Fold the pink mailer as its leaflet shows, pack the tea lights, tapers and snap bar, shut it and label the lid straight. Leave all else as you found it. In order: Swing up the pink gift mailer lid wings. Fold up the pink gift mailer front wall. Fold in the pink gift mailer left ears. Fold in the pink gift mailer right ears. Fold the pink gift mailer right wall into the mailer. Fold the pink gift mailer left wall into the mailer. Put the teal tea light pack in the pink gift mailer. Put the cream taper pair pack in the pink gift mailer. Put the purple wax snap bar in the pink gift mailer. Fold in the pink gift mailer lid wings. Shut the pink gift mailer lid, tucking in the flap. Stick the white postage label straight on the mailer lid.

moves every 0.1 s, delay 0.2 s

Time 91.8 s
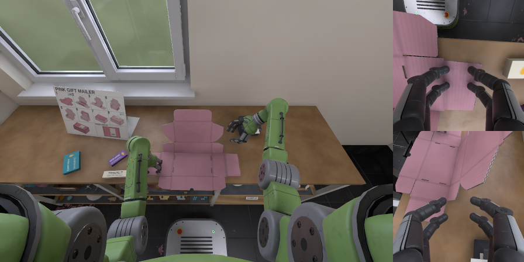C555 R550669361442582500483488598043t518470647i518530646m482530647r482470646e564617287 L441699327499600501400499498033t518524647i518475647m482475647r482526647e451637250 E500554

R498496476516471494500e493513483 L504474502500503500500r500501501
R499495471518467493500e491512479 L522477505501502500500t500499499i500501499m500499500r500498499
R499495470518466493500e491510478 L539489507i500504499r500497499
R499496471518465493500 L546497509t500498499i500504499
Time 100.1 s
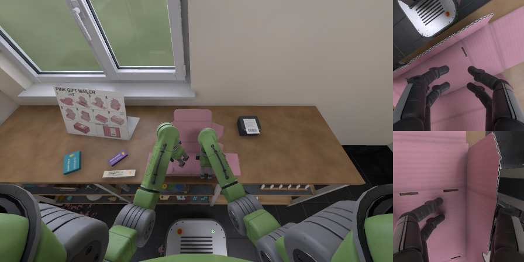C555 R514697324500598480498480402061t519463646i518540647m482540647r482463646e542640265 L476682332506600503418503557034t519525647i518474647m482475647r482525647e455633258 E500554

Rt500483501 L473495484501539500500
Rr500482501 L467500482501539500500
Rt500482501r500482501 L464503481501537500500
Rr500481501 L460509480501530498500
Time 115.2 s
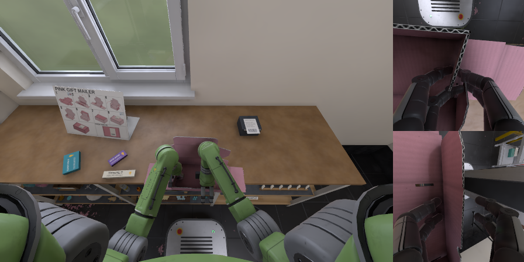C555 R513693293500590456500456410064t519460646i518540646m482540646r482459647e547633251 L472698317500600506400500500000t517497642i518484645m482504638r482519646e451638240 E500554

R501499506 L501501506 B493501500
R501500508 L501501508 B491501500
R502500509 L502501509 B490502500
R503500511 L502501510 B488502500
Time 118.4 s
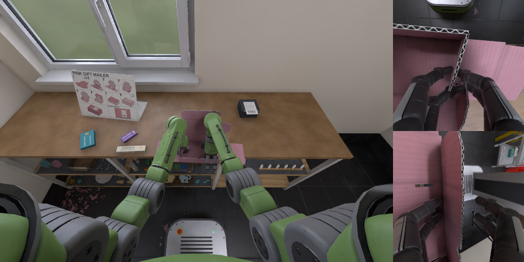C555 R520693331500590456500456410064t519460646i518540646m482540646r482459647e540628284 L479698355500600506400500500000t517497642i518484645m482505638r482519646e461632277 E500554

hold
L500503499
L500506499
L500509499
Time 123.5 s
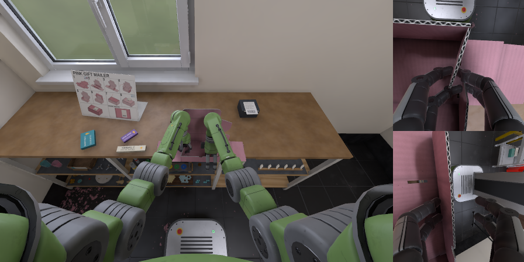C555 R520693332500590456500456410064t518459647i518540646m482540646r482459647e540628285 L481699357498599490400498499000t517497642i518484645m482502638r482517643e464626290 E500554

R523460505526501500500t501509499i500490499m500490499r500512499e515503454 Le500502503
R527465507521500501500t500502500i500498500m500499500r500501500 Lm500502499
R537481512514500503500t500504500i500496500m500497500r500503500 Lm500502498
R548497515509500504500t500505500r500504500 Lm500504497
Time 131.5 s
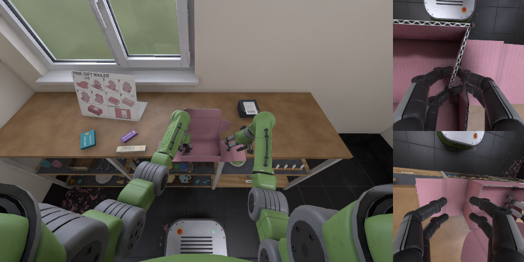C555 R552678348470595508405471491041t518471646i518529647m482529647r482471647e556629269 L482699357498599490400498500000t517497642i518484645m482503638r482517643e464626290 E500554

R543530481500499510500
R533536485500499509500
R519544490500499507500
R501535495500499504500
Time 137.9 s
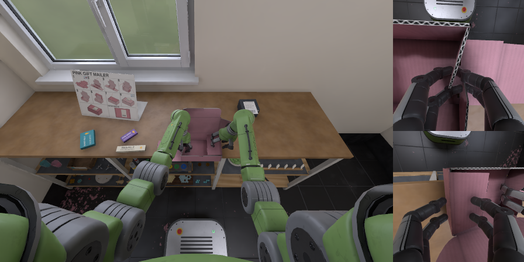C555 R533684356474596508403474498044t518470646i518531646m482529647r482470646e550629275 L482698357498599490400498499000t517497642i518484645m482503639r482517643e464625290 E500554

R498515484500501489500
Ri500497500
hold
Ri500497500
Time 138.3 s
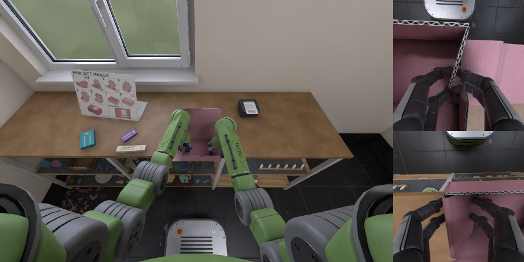C555 R532692350499600509400499500045t518470646i518532646m482530647r482470646e546632269 L482698357499600490400499500000t517497642i518484645m482503639r482517643e464625290 E500554

Rt500501500i500499500r500501500
R501501500t500505500i500500501r500505500
R503501500i500501500
R505502501t500505500r500505500
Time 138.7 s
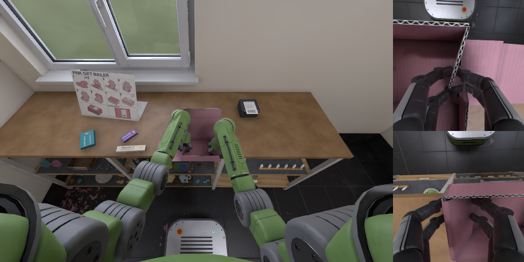C555 R532692349500600509400500501044t518471646i518532647m482530647r482470646e546632269 L482698357499599490400498499000t517497642i518484645m482503639r482517643e464625290 E500554

R505502501t500505500i500499500r500505500
R506502501499500500500t500505500i500499500m500499500r500505500
R506502500t500505500i500499500m500499500r500505500
R506501501t500505500r500505500
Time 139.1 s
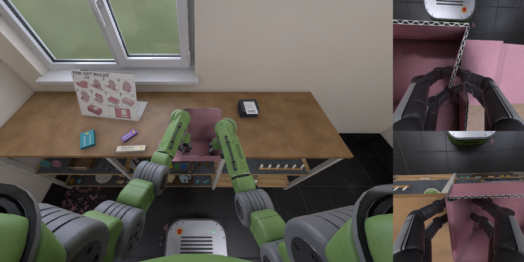C555 R533692349500600508400500500040t518478646i518534647m482532647r482477646e546632269 L482698357499599490400499499000t517497642i518484645m482502639r482517643e464625290 E500554

R505501500t500505500m500499499r500504500
R504502500t500505500i500499499r500505500
R502503500t500504500m500499499r500505500
R501504501t500504500i500499500m500499500r500505500
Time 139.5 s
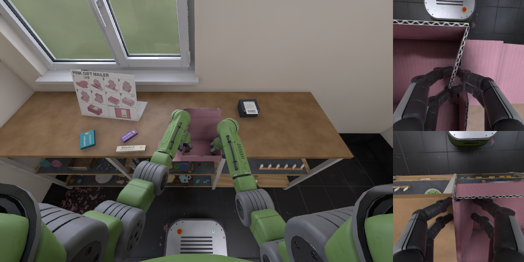C555 R535693349500600508400500501034t518484646i518535647m482533647r482482646e547632269 L482698357499599490400499499000t517497642i518484645m482502639r482517643e464625290 E500554

R501504500t500504500i500499500m500499500r500505500
Rt500504500m500500501r500505500
R500500500t500499500r500505500
R500497500r500505500
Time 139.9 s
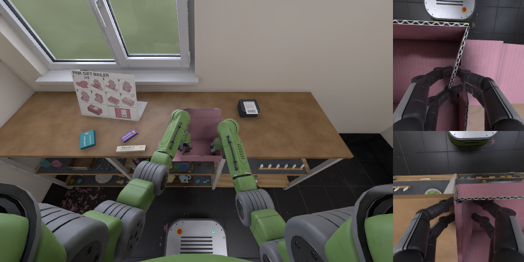C555 R536694349500600508400500501030t518489647i518535647m482534647r482488647e547633269 L482698357499599490400498499000t517497642i518484645m482502639r482517643e464625290 E500554

R499496500t500507497i500489498m500489497r500509496
R500496501t500518492i500474493m500474492r500523487
Rt500525486i500462486m500462485r500533477
Rt500523487i500469488m500468488r500533478
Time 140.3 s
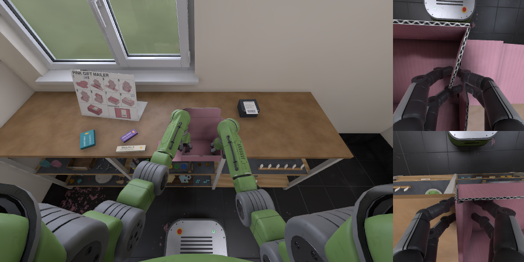C555 R536693349500600508400500501024t518491646i518531646m482530646r482491647e547632269 L482698357498599490400498499000t517497642i518484645m482502639r482517643e464625290 E500554

Ri500472489m500472489r500531479
Rt500519490i500481493m500479492r500528482
hold
Rt500518490m500479492r500526484
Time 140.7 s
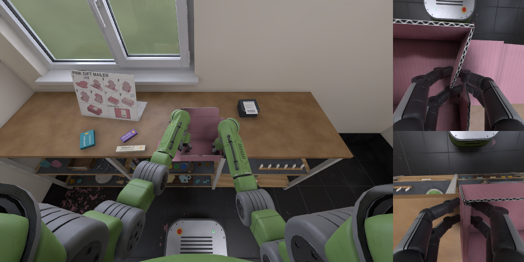C555 R536693349500600507400500501003t518499643i518518643m482518643r482499643e547632269 L481698357498599490400498500000t517497642i518484645m482503639r482517643e463625290 E500554

R495501501500499506500t500513493i500488496m500487496r500519489
R495503501500499514500t500509495i500494498m500492498r500514493
R496504501500499519500t500506497i500498500m500497499r500510495
R496504501501499520500t500505498i500501500m500499500r500507497
R495503501501499515500t500503499i500502501m500501501r500505498
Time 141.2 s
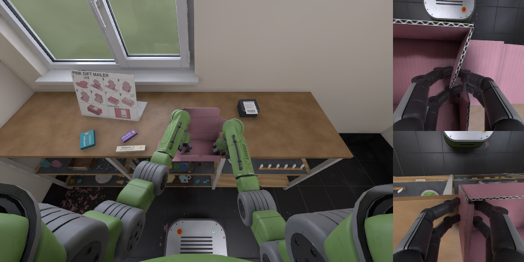C555 R536694349489599507401489500004t518498644i518519644m482518644r482498644e548632269 L481698357498600490400498500000t517497642i518484645m482503639r482517643e463625290 E500554

Rt500503499i500503501m500502501r500505499
Rm500503500r500505498
Rt500503499m500501500r500504498
Ri500502500m500501500r500504498 Lt500488492i500516494m500501499
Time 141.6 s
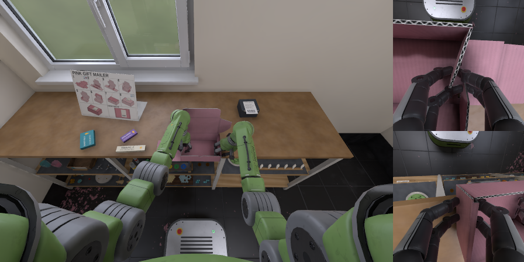C555 R536694349473596507404473499009t519496645i518522645m482520645r482495646e551633268 L481698357498600490400498500000t517497642i518484645m482503638r482518643e463625290 E500554

Rm500501500 Lt500494497i500507498r500497501
Rt500503498 Lt500501500i500500501m500501500r500500501
Rr500504499 Li500499500m500499500r500501500
Ri500501500m500501500 L500511495t500501499i500498500r500502501
R495501501 Lt500501499i500497500m500498500r500502501
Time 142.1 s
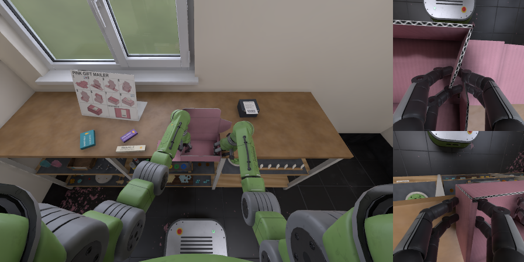C555 R536694349473596507404473498013t519494646i518524645m482522645r482494646e551633268 L481699357498599490400498500000t517499643i518483645m482502639r482518642e463625290 E500554

Lt500503500i500494501m500496501r500504503
Lt501518503i500487502m500485505r500513505
Lt501524503i500483503m500483506r500518506
Lt501517502i500482503m500484505r500521507
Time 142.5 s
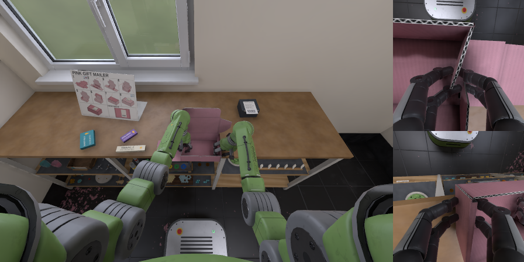C555 R536694349473596507404473499014t519494645i518524645m482523645r482494646e551633268 L481699357499599489400499499004t517503643i518483644m482499639r482519641e463625290 E500554

Lt501510502i500484503m500483506r500523507
Lt500502501i500497502r500513506
Lt500499500i500502501m500489504r500508504
Lt500498500i500504500r500507503
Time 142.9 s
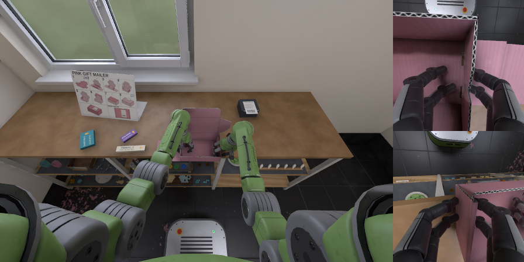C555 R535694349473596507404473499014t519494645i518524645m482523645r482494646e550633268 L482698357499599490400499500039t519524646i518469646m482487643r482523643e463625290 E500554

Li500505500m500491503r500507503
hold
Lr500507503
L497500495502501500500
L497484496509501500500
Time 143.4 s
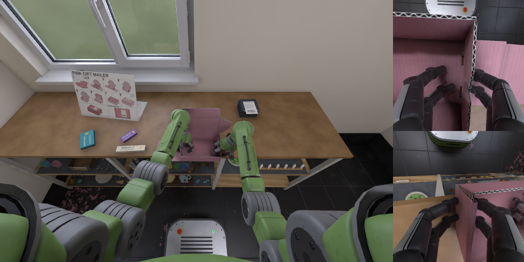C555 R535694349473596507404473499014t519494645i518524645m482523645r482494646e550633268 L482698358500599490400499500037t519522646i518469646m482486643r482522643e463625290 E500554

Rt499504499i500499500m500499500r501504499 L498468499514501498500i500505500
Rt500502500r500504498 L500457501514501497500i500505500
L501456501509501495500t500495498i500507498m500507498r500492498
Ri500498500m500498500 L502458504503501493500t500487496i500516495m500518494r500480495
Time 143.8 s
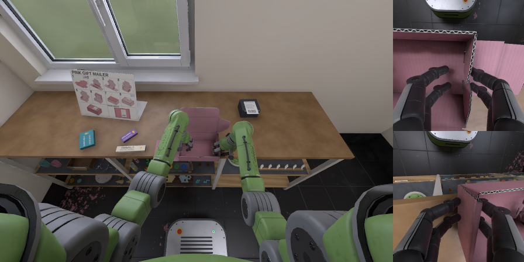C555 R535694348473596507404473499010t518498644i518524645m482523645r482497645e551633266 L482690356501600504400501501031t519522647i518475646m482478646r482530646e462628280 E500554

Rt500501500r500503499 L511469503500500491500t500481492i500525489m500527488r500471490
L524483499499501490500t500505502i500496502m500493503r500502502
Rr500503499 L533493494499501489500r500510505
Rt500501500 L535494493500501489500m500483506
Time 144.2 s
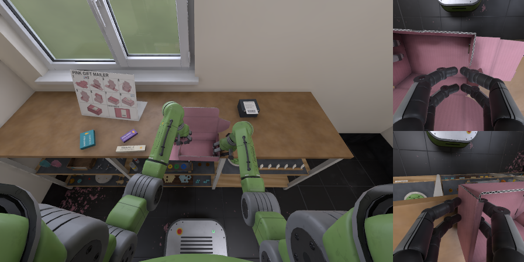C555 R535694349473596507404473499009t519499644i518524646m482523646r482498645e551633267 L485675358511599509401511502000t519508641i518494640m482497639r482510641e460626278 E500554

L526495494500501492500
hold
hold
hold
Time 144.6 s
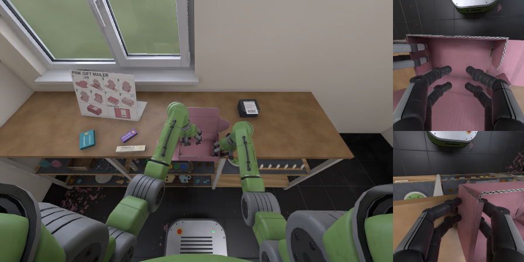C555 R535694348473596507404473499008t519499645i518524646m482523646r482499645e551633266 L497673356524597508403523503026t519521647i518479646m482479646r482522647e462625277 E500554

hold
Rt500502500i500497499m500497499r500504499 L500499499
L500499498
hold
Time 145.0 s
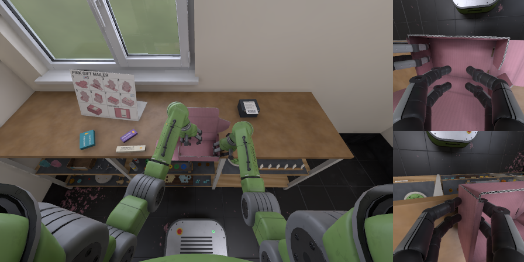C555 R535694348473596507404473499008t519499645i518524646m482523646r482499645e551633266 L497673356524597508403524503027t519522647i518479646m482478646r482522647e462625277 E500554

hold
hold
L512499502500500494500t500496500i500503500m500504500r500496500
L525499504500500489500t500495500i500504500m500505500r500495500
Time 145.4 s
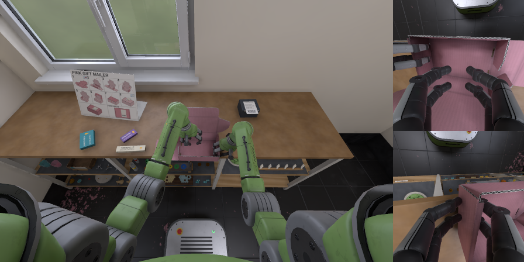C555 R535694348473596507404473499007t519500645i518524646m482523645r482499645e551633267 L497673356524597508403524503027t519522647i518479646m482478646r482522647e462625277 E500554

L531499506500501487500t500495500i500505500r500495500
L532499506499501486500t500495500i500505500m500505500r500495500
L532499506499501486500t500495500i500505500m500505500r500495500
L532498506500501486500t500495500i500505500m500505500r500495500
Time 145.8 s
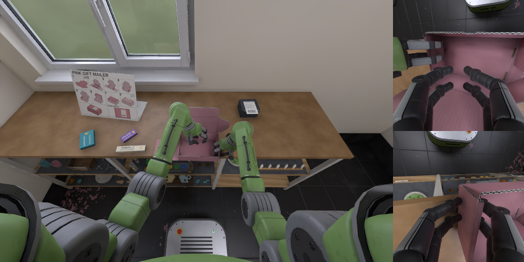C555 R535694348473596507404473499007t519500645i518524646m482523645r482499645e551633267 L508673358537592507407537504017t519516647i518483646m482483646r482517647e463625279 E500554

L532498506500501486500t500495500i500505500m500505500r500495500
L531499505500501486500t500495500i500505500m500505500r500495500
L532500505500501487500t500495500i500505500m500505500r500495500
L532501504500501488500t500495500i500505500m500505500r500495500
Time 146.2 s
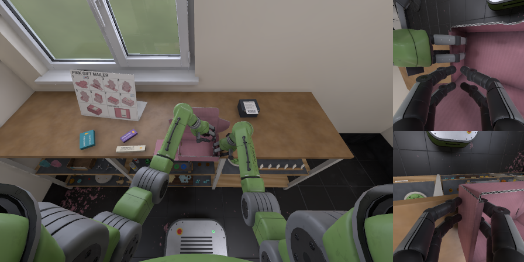C555 R535694348473596507404473499007t519500645i518524646m482523645r482499645e551633266 L522672361554584505416554504005t519510647i518489647m482489647r482511647e464624283 E500554

L533503503500500492500i500505500m500505500r500495500
L530505500t500496499i500506498m500506498r500494498
L519503499501500499500t500494497i500509496m500509496r500491496
Rt500502499 L507501499t500495498i500506497m500506497r500494497
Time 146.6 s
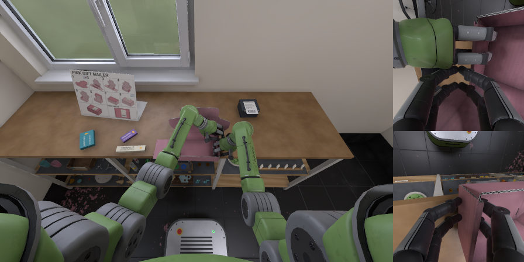C555 R535694348473596507404473499007t519500645i518524646m482523645r482499645e551633266 L536673362565576504424565505000t519506647i518492647m482493647r482507647e468624287 E500554

Li500506498
hold
Lt500496498
Li500506497
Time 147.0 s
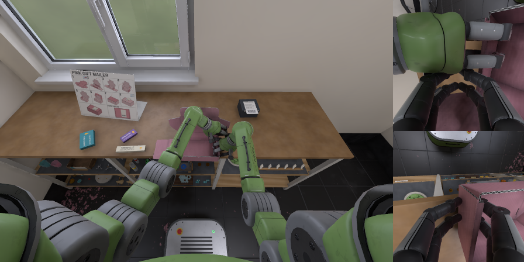C555 R535694348473596507404473499007t519500645i518524646m482523645r482499645e551633266 L539674362565575505424565505000t519505647i518493647m482494647r482506647e470624287 E500554

L498502499m500505498
L496506498500501500500
L494509498
L493510498500501500500t500497498i500505498r500495498
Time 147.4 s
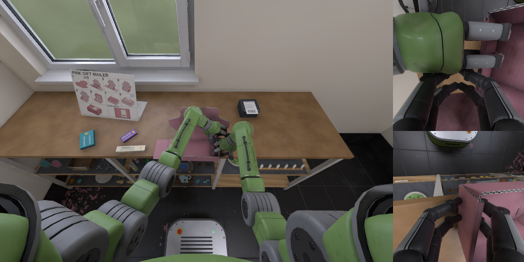C555 R535694348473596507404473499007t519500645i518524646m482523645r482500645e551633266 L539675362565575505424565505000t519505647i518493647m482494647r482506647e469624287 E500554

L493511498500501500500
L494511499m500504498
L495510500
L495511499r500497498
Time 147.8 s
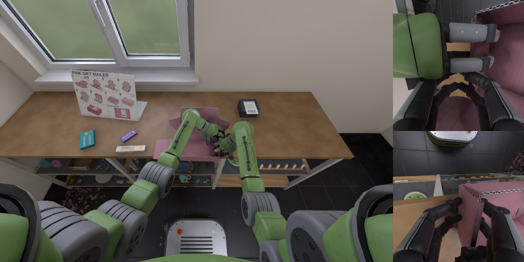C555 R535694348473596507404473499007t519500645i518524646m482523645r482500645e551633266 L536679362566575503425565507000t519505646i518493647m482494647r482506647e469625287 E500554

Ri500498500 L495514498t500489494i500518491m500519490r500486492
L495516498t500481489i500531481m500533480r500476484
L494518498t500479487i500537475m500539474r500473480
Ri500497499m500497500 L494520498r500475482
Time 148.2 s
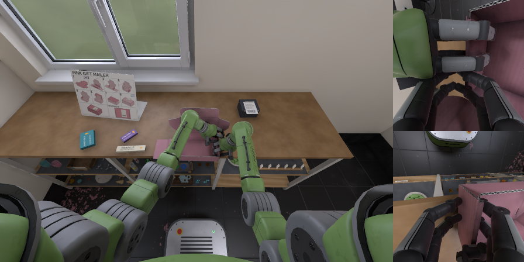C555 R535695349473596507404473499007t519500645i518524646m482523646r482499645e551633268 L535681363566575504425566507000t519501644i518491647m482489648r482499643e468625289 E500554

L494521498
Li500540474m500542473
Rm500496499 Lr500477483
Li500541474
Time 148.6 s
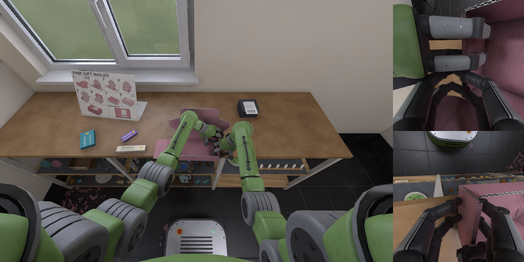C555 R535695350473596508404473499007t519500645i518524646m482523646r482500645e551633269 L534682365566575505425566508000t519496642i518488648m482487648r482495641e468626290 E500554

hold
Rt500501499i500498499m500498499r500502499
Rt500501500i500500501m500501500r500501500
Rt500499500i500501500r500499500
Rt500498500i500502500m500502500r500498500
Rt500497500i500502500m500502500r500497500
Rt500497500i500503500m500503500r500497500
Rt500485501i500509500m500508500r500485501
Rt500481501i500510500m500509500r500481501
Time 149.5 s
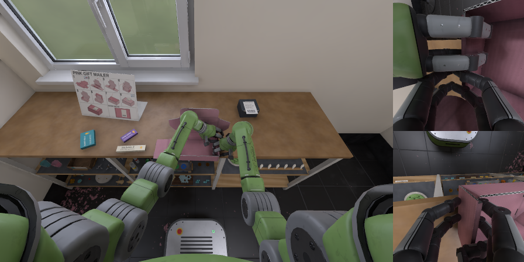C555 R535694350473596508404473498012t519498645i518526646m482526646r482497645e551633269 L534682365566575505425566507000t519495642i518488648m482487648r482494642e468626290 E500554

Rt500484501i500506500m500506500
Ri500501500m500501500r500491501
Ri500498500m500498500
Ri500497500m500496500r500498500
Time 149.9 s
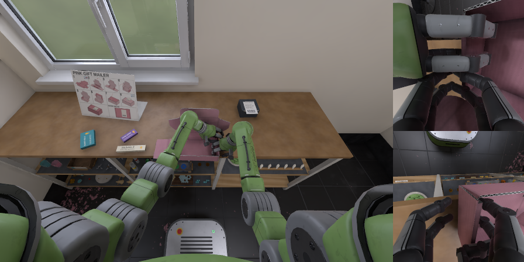C555 R535694350473596508404473498040t519479646i518535646m482534646r482480646e551633269 L534682365566575505425566507000t519495642i518488648m482487648r482494642e468626290 E500554

Rt500499500i500496500m500496500 L495520497
Ri500495500m500495500r500499500 L495522497
Ri500495500m500495500 L494524497
Ri500495500m500495500 L494526497t499486491
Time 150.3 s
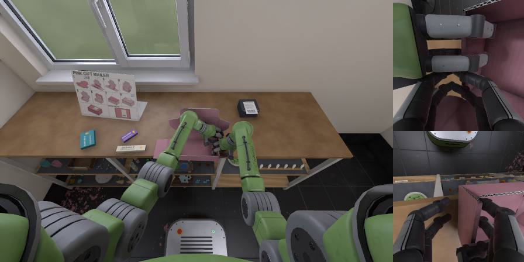C555 R535694350473596508404473498038t519477646i518532646m482530646r482478646e551633269 L534682365566575505425566508000t519495641i518488648m482487649r482494642e468626290 E500554

Ri500495500m500495500 L494527497
Ri500495500 L494527497
hold
L500502504499500500500m500545471
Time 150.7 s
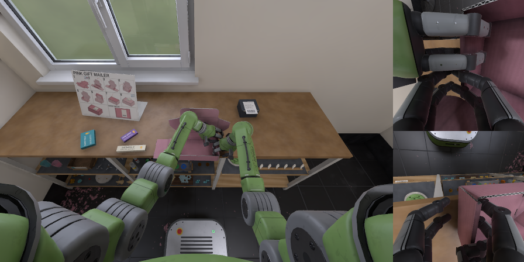C555 R535694350473596508404473498032t519477646i518526646m482524646r482477646e551633269 L534683365567574506425566508000t519493641i518487648m482485649r482493641e468626291 E500554

Ri500498500
hold
L499505499
hold
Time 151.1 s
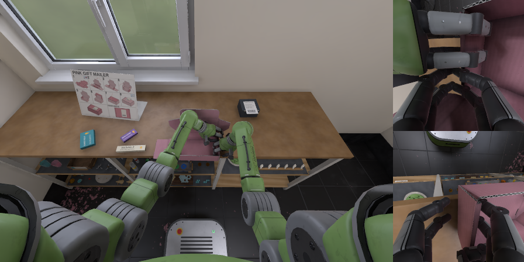C555 R535694349473596507404473499030t519477646i518524647m482523647r482477646e551633267 L534682365566575506425566508000t519495642i518488648m482488649r482495642e468625289 E500554

Li500540474m500542473
L494493493499500502500t500492494i500534479m500535478r500484488
L487478490498500506500t500511501i500512492m500513491r500506499
L475474490499500510500t500522503i500488498m500489497r500527504
